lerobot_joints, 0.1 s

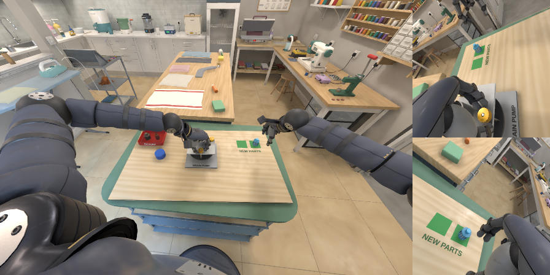R joints 81 25 -89 79 -124 58 -132, 667 -67 163, 0 0 -100, 97 26 0, 59, tips 14 9 124, 24 84 126, 6 83 125, -10 40 66, -21 39 59. L joints 96 62 -117 115 68 -34 24, 500 211 133, 0 0 -100, -78 63 0, 28, tips 15 -26 124, 24 -68 125, 6 -68 125, -10 -41 66, -22 -39 59. Torso joints 790. Base. Head 22 46. Camera 125 30 643, 65 26 -72, 38 -93 0
{"right_j1.pos": 81.1, "right_j2.pos": 25.5, "right_j3.pos": -88.9, "right_j4.pos": 79.5, "right_j5.pos": -123.8, "right_j6.pos": 58.3, "right_j7.pos": -132.4, "right_grip.pos": 62, "right_thumb_x.pos": 14.5, "right_thumb_y.pos": 9.5, "right_thumb_z.pos": 124.5, "right_index_x.pos": 23.7, "right_index_y.pos": 84.0, "right_index_z.pos": 125.7, "right_middle_x.pos": 6.3, "right_middle_y.pos": 83.3, "right_middle_z.pos": 125.4, "right_ring_x.pos": -9.8, "right_ring_y.pos": 40.4, "right_ring_z.pos": 65.9, "right_little_x.pos": -21.1, "right_little_y.pos": 39.3, "right_little_z.pos": 59.2, "left_j1.pos": 96.2, "left_j2.pos": 62.2, "left_j3.pos": -117.0, "left_j4.pos": 115.0, "left_j5.pos": 68.3, "left_j6.pos": -34.1, "left_j7.pos": 24.1, "left_grip.pos": 29, "left_thumb_x.pos": 15.0, "left_thumb_y.pos": -25.6, "left_thumb_z.pos": 124.1, "left_index_x.pos": 23.6, "left_index_y.pos": -68.4, "left_index_z.pos": 125.1, "left_middle_x.pos": 6.4, "left_middle_y.pos": -68.1, "left_middle_z.pos": 124.9, "left_ring_x.pos": -9.8, "left_ring_y.pos": -40.6, "left_ring_z.pos": 65.7, "left_little_x.pos": -21.7, "left_little_y.pos": -39.1, "left_little_z.pos": 59.5, "t1.pos": 789.9, "forward.pos": 0.0, "left.pos": 0.0, "turn_left.pos": 0.0, "pan.pos": 22.1, "tilt.pos": 45.8}

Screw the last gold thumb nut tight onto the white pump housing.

{"right_j1.pos": 81.0, "right_j2.pos": 25.5, "right_j3.pos": -88.9, "right_j4.pos": 79.5, "right_j5.pos": -123.8, "right_j6.pos": 58.3, "right_j7.pos": -132.4, "right_grip.pos": 61, "right_thumb_x.pos": 14.5, "right_thumb_y.pos": 9.4, "right_thumb_z.pos": 124.5, "right_index_x.pos": 23.7, "right_index_y.pos": 84.2, "right_index_z.pos": 125.7, "right_middle_x.pos": 6.3, "right_middle_y.pos": 83.9, "right_middle_z.pos": 125.5, "right_ring_x.pos": -9.8, "right_ring_y.pos": 40.4, "right_ring_z.pos": 66.0, "right_little_x.pos": -20.8, "right_little_y.pos": 39.4, "right_little_z.pos": 59.3, "left_j1.pos": 96.0, "left_j2.pos": 62.3, "left_j3.pos": -116.9, "left_j4.pos": 115.1, "left_j5.pos": 67.6, "left_j6.pos": -34.1, "left_j7.pos": 24.7, "left_grip.pos": 29, "left_thumb_x.pos": 15.3, "left_thumb_y.pos": -26.2, "left_thumb_z.pos": 124.2, "left_index_x.pos": 23.7, "left_index_y.pos": -67.7, "left_index_z.pos": 125.1, "left_middle_x.pos": 6.5, "left_middle_y.pos": -67.4, "left_middle_z.pos": 124.8, "left_ring_x.pos": -9.8, "left_ring_y.pos": -40.4, "left_ring_z.pos": 65.1, "left_little_x.pos": -21.0, "left_little_y.pos": -38.8, "left_little_z.pos": 59.0, "t1.pos": 789.9, "forward.pos": 0.0, "left.pos": 0.0, "turn_left.pos": 0.0, "pan.pos": 22.1, "tilt.pos": 45.8}
